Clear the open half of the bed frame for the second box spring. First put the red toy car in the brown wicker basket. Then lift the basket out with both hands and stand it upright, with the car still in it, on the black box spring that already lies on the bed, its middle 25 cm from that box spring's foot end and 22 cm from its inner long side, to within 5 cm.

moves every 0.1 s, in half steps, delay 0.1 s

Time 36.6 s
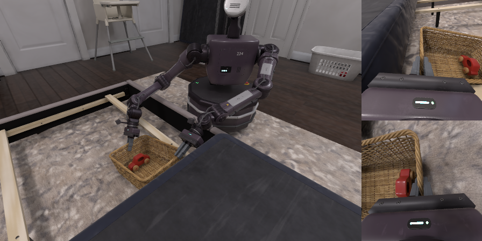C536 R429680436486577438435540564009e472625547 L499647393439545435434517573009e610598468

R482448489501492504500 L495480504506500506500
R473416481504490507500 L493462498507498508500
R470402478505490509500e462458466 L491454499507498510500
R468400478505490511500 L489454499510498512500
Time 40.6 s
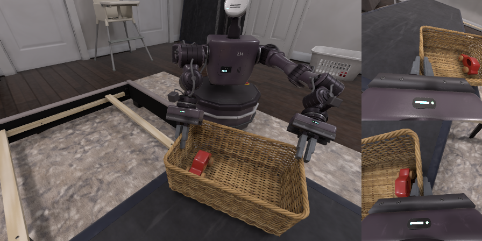C536 R504600356484584447410510543008e507555465 L590591336451543424414488549009e649577458

R511522495 L508526498
R503516501 L499518503
L495510506
L496502508
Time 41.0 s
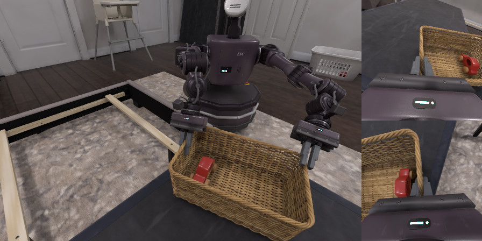C536 R505603355484583447410510543008e508557465 L592595335451543424414488549009e648578458

hold
hold
R499500503 L495504506
R499504503 L495508506
R499508504 L496512508
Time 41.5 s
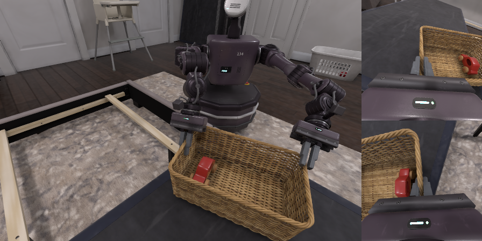C536 R505604355484583447410510543008e508557465 L592595335451543424414488549009e648578458

R501510504 L498516507
R501512504 L498520507
R501494504500500500500 L501502504502502499500
L501502504
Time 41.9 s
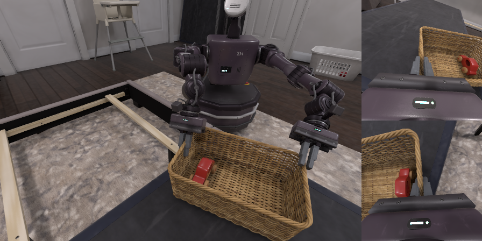C536 R505605355485584447410511543008e507557465 L591595335451543424413487548009e648578458

R501494504
hold
R499498503
L497502505
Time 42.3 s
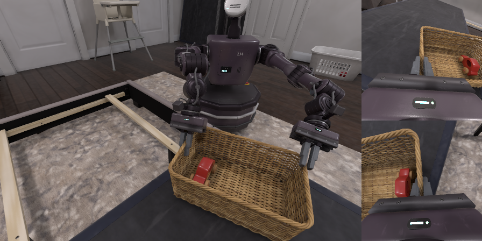C536 R506604355485584447410510543008e508557464 L592595335452543424413487547009e648578458

R499502503497500497540 L496502508499508498540
R499502503497500497540 L496502508499508498540
R501500502497500499540 L498502507498506501540
R501496502497500499540 L498502507498506501540
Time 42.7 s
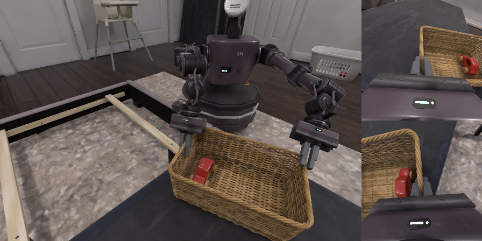C536 R505605355485583447410511543008e507557465 L591595335452544424413488548009e649578458

R501498502499500498540 L498502507500506500540
R497504505500502500530
hold
R497502505500500500500 L501500502
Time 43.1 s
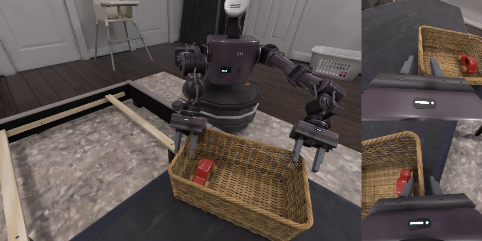C536 R506604355485583446410512543048e507557465 L591596335450544425414488550049e648578458

R500492506 L501494504
R501474510 L502486506
R503452518 L505468511
R506434525 L512446519
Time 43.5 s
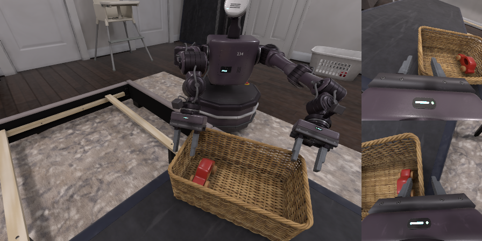C536 R506600356485583446410512543050e507555465 L591593336450544425415488551049e650576459

R509430537 L522436531
R512440551 L528440544
R514452558 L532452551
R516462560e460472527 L532462551
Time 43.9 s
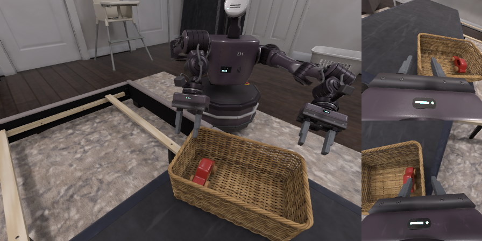C536 R508584366485583446410512543050e498549470 L597579345450543425414488550049e661575461

R515470554e470462530 L531472545
R513476548e481460527 L527476540
R511480543e487466525 L521480535
R509484535e491472519 L518480530
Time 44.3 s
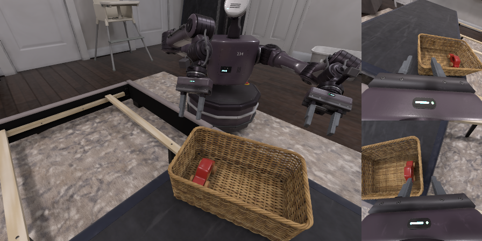C536 R511578377485583446410512543050e491541477 L603573354450543425414488550049e670577465

R505490524e498480513 L512488519
L507496508
R501502504
hold
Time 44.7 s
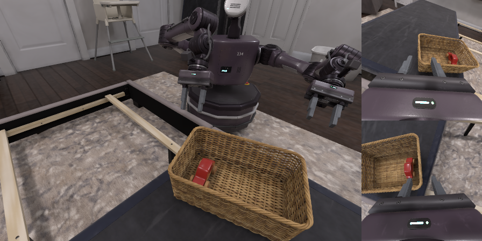C536 R512577380485583446410512543050e490539479 L605571356450544425415488550049e672577466

hold
hold
L499500503
hold
hold
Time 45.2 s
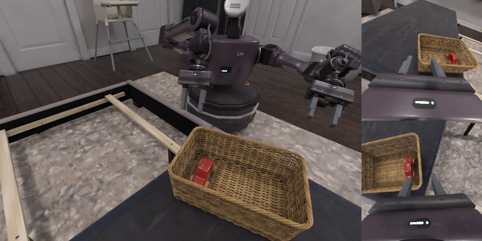C536 R512577380485583447410512543050e490539479 L605571356450543425415488550049e672576466

hold
hold
hold
hold
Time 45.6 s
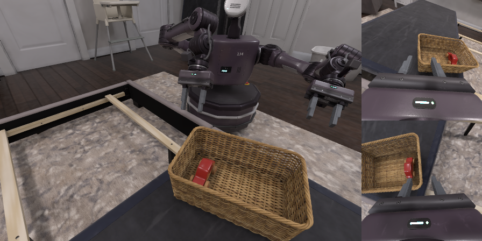C536 R512577380485583447410512543050e490539479 L605571356450543425415488550049e672576466

hold
hold
hold
hold
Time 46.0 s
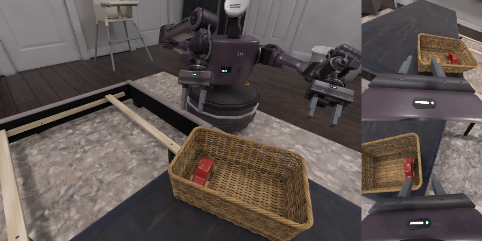C536 R512577380485583447410512543050e490539479 L605571356450544425415488550049e672576466

done
